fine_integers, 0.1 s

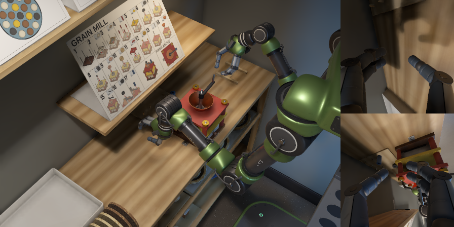R 535 -215 191, 20 55 -81, -94 34 0, 33, tips 0 -26 145, 12 25 146, -12 25 147. L 631 181 83, 68 -2 -73, -72 17 -67, 41, tips 0 30 145, 12 -28 146, -12 -29 146. Base. Camera -57 991 1427, 38 -53 -76, -81 -59 1
53493,-21474,19080,-14793,21185,4823,3344,0,-2572,14546,1151,2485,14637,-1152,2480,14651,63083,18100,8282,-16064,19221,-6538,4116,0,2981,14519,1151,-2839,14643,-1152,-2853,14642,0,0,0

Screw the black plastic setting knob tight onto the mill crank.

53465,-21487,19089,-14797,21184,4819,3360,0,-2578,14542,1152,2523,14630,-1151,2490,14645,63747,16770,8387,-11903,22327,-6286,4148,0,3006,14524,1152,-2915,14649,-1151,-2928,14647,7,-7,-1
